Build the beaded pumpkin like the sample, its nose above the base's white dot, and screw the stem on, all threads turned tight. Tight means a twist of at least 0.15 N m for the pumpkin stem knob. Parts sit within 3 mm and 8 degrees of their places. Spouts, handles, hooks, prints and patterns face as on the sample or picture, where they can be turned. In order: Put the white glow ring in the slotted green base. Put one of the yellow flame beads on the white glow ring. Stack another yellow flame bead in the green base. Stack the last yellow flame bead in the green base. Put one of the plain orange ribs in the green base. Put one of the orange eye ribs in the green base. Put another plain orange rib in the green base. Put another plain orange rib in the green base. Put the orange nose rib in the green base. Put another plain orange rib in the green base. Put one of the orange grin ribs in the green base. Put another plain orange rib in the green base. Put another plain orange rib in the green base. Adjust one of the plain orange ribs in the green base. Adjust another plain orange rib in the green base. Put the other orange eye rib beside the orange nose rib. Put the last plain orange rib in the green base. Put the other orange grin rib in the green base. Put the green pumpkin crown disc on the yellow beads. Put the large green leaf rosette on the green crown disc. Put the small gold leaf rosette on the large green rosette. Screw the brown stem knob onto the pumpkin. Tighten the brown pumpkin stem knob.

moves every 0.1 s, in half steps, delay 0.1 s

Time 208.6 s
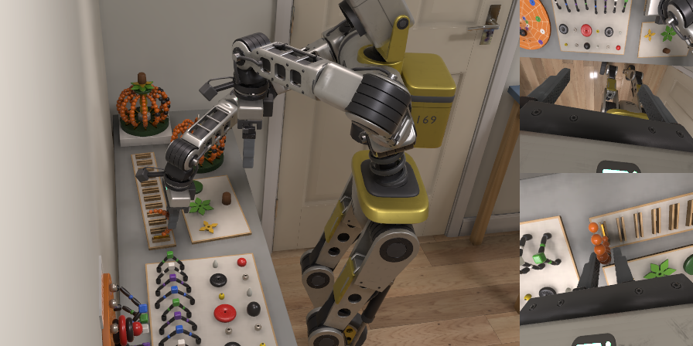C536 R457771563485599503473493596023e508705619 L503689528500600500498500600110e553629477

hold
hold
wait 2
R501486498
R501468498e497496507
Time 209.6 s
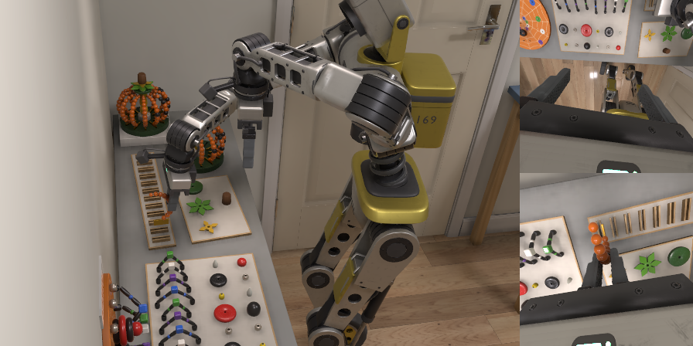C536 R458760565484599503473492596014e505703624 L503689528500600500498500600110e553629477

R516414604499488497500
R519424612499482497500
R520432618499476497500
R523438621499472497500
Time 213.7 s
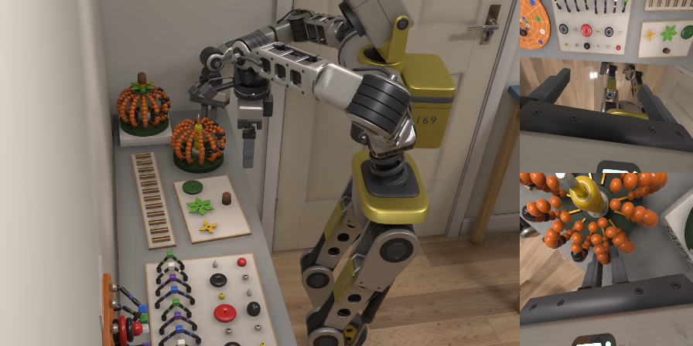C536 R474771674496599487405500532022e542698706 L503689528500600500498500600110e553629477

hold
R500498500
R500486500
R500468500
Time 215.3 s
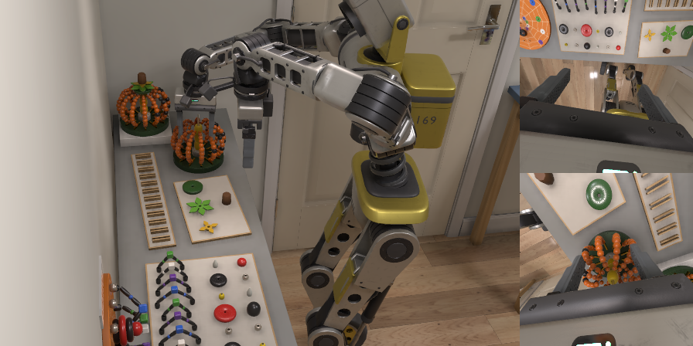C536 R467756637500600496400500496074e521701690 L503689528500600500498500600110e553629477

R496572408506476501500
R500568429504484502500
R500554458501492503500
R500538480
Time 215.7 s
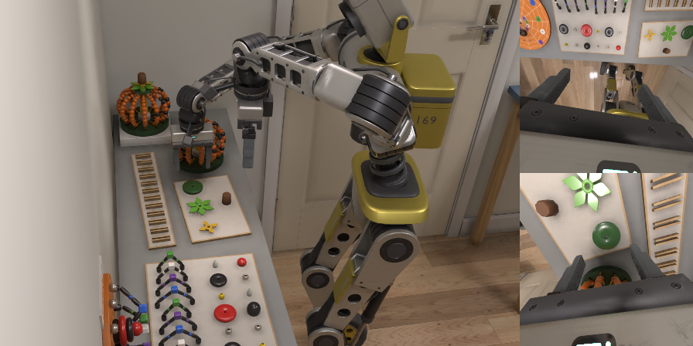C536 R467771618501600500402501480074e513708674 L503689528500600500498500600110e553629477

R500520496
hold
hold
R500510500
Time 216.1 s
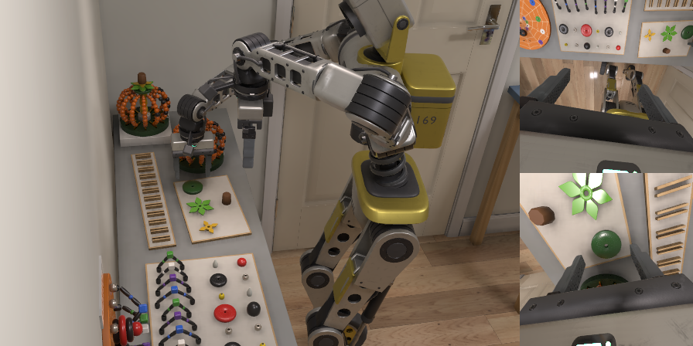C536 R467774617500600500402500480074e513710672 L503689528500600500498500600110e553629477

R500522500
R500536500
R499546502
R499542502
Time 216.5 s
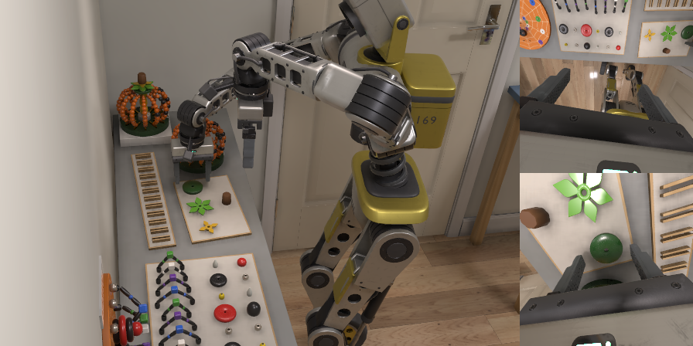C536 R467780617500600500402500480074e513712671 L503689528500600500498500600110e553629477

R500528500
R501514498
R500504500
hold
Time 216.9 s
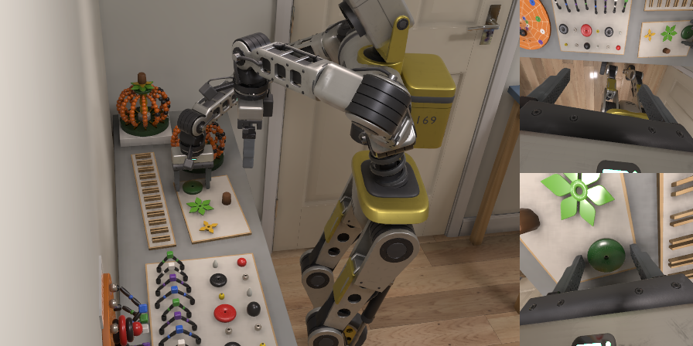C536 R467786617500600500402500480074e514714669 L503689528500600500498500600110e553629477

R499500502500500500460
R500500500500500500460
R500500500500500500460
R500498500500500500490
R500498500500500500490
R500500500500500500490
hold
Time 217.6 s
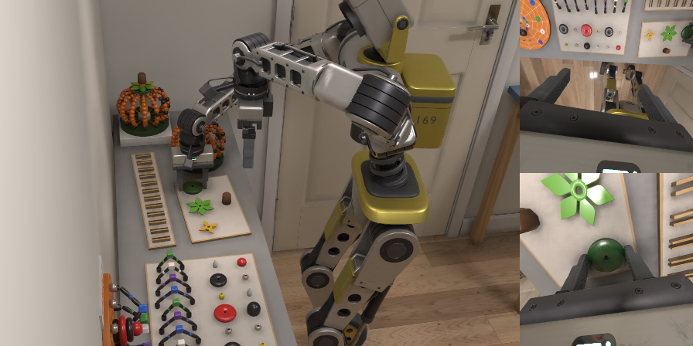C536 R467786617500600500402500480057e514714669 L503689528500600500498500600110e553629477

R500500500
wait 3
R500488500
R499472502
R499450506
R500430515500502500500
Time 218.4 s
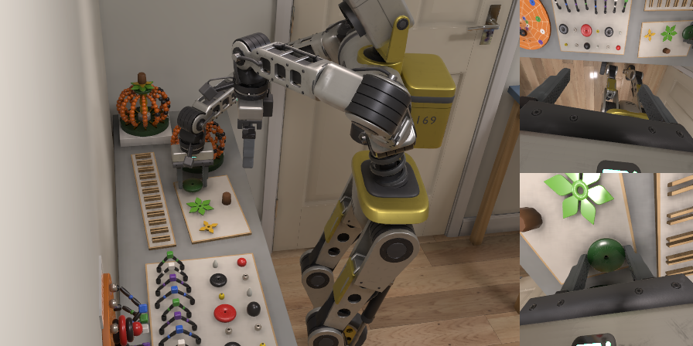C536 R467784617500600500402500480057e514713670 L503689528500600500498500600110e553629477

R496410531501510498500
R498400547501516498500
R499398564500520500500
R502404576500522500500
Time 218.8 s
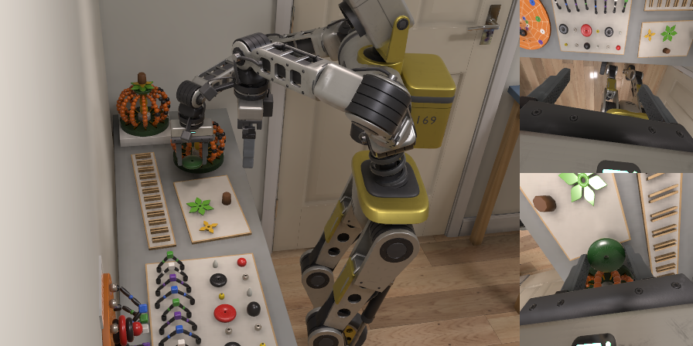C536 R466764624500600500401500486057e514706678 L503689528500600500498500600110e553629477

R506414587501522498500
R511426591501520498500
R512446587500518500500
R510466579500514500500
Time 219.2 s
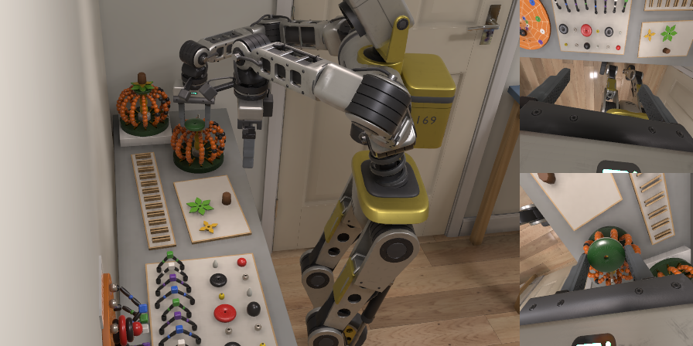C536 R467745642500600500400500502057e520696691 L503689528500600500498500600110e553629477

R503492561500508500500
R497510540
R496524522
R498526510
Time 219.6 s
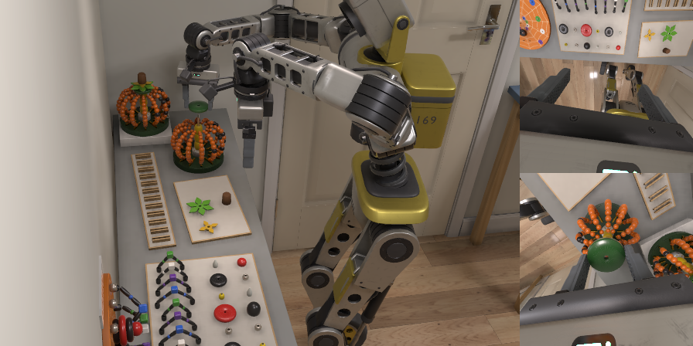C536 R468742655500600500400500509057e526694698 L503689528500600500498500600110e553629477

R499518502
hold
hold
hold
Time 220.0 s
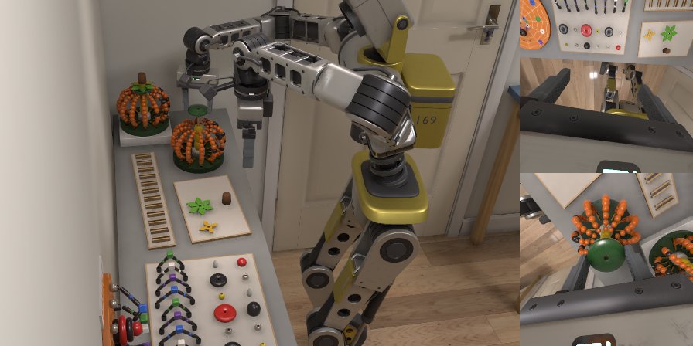C536 R468746657500600500400500509057e527695698 L503689528500600500498500600110e553629477

R501506498
R502512496500502500500
R501518498
R500522500
R500534500
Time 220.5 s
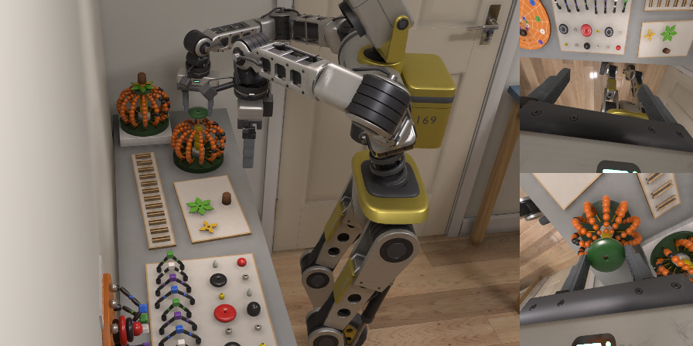C536 R468748656500600500400500510057e527696698 L503689528500600500498500600110e553629477

R501544498
R501536498
R501524498
R501512498
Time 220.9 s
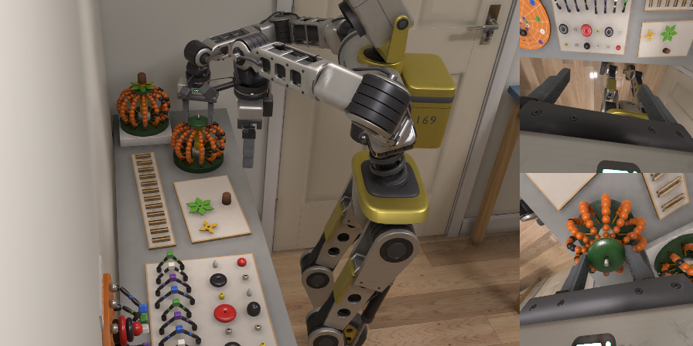C536 R468756656500600500400500510057e527698697 L503689528500600500498500600110e553629477

hold
hold
R501500498498500499510
R501500498498500499509
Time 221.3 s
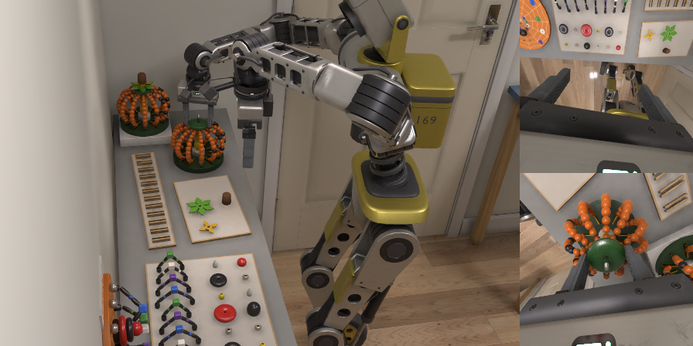C536 R468757656500600500400500510057e527699697 L503689528500600500498500600110e553629477

hold
hold
R500498500
R500484500
R498468499
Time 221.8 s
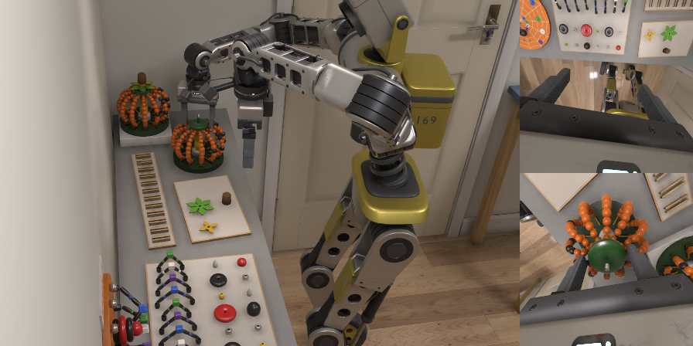C536 R468757656500600500400500510066e527699697 L503689528500600500498500600110e553629477

R499452493
R501446483
R502464461501502498500
R503490437501508498500
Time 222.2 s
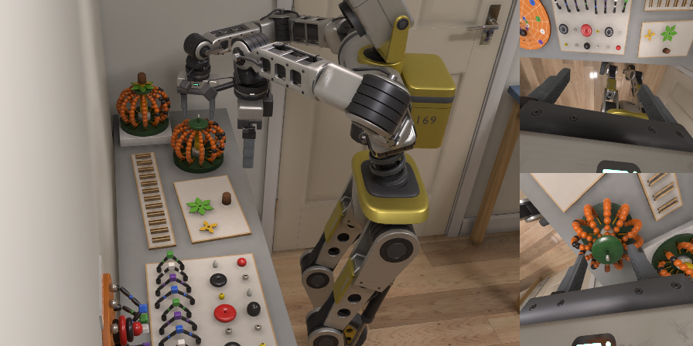C536 R468748654500600500401500510066e526696697 L503689528500600500498500600110e553629477

R505520412500522500500
R509544394500536500508
R512560384500546500500
R512564384500550500500
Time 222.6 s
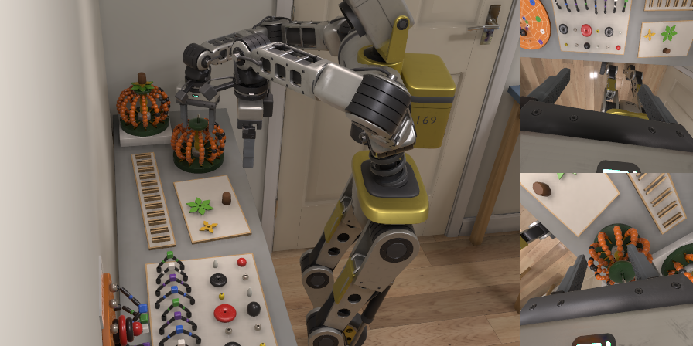C536 R469751637500600500403500525070e519700688 L503689528500600500498500600110e553629477

R512566384500552500500
R512564384499550502500
R509560394499538502500
R507552409500524500500
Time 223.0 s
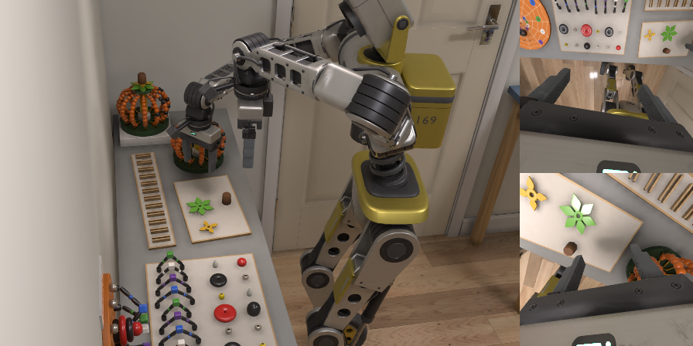C536 R472765611500600500419500559074e513711671 L503689528500600500498500600110e553629477

R505538436500512500500
R502524461
R500512485
hold
